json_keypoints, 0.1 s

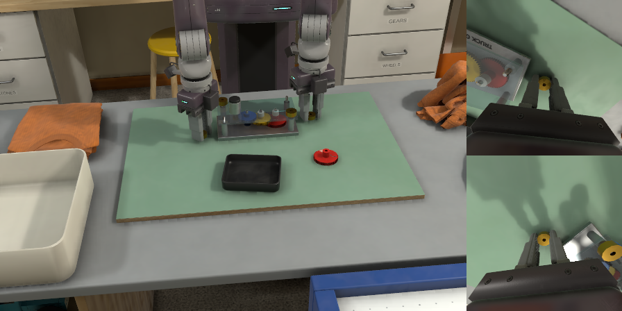R 436 -126 789, -1 0 -100, -86 51 1, 23. L 362 134 789, 0 0 -100, -36 93 0, 23. Base. Camera 1485 22 1493, -80 -6 -59, -4 100 -5
{"right": {"points": [436.5, -126.5, 909.0, 454.4, -137.3, 788.8, 417.1, -115.2, 789.1]}, "left": {"points": [362.1, 134.2, 909.1, 353.9, 154.1, 789.1, 369.6, 113.7, 789.1]}, "base": [0.0, 0.0, 0.000]}

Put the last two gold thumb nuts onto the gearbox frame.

{"right": {"points": [437.4, -126.4, 910.1, 453.5, -136.0, 790.0, 419.6, -116.4, 790.3]}, "left": {"points": [362.3, 134.0, 909.1, 355.1, 152.0, 789.0, 369.2, 115.5, 789.1]}, "base": [-0.1, 0.1, 0.000]}
